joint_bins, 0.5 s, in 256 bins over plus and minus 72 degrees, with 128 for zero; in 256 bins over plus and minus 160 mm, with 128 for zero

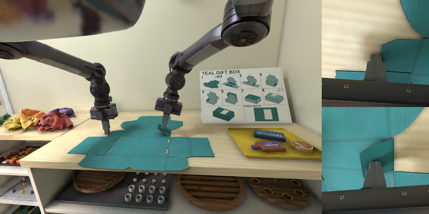R joints 62 18 -79 52 -66 -8 116, 572 -71 42, 2 27 -96, 1 -96 -27, 0. L joints 64 24 -86 50 -68 -14 113, 569 204 12, 1 0 -100, 1 -100 0, 0. Torso joints 886. Base. Camera -59 -157 304, 95 14 -26, 13 -99 -5

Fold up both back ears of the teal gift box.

128 116 123 112 130 126 125 1 128 127 128 127 128 128 128 1 128 128 128 128
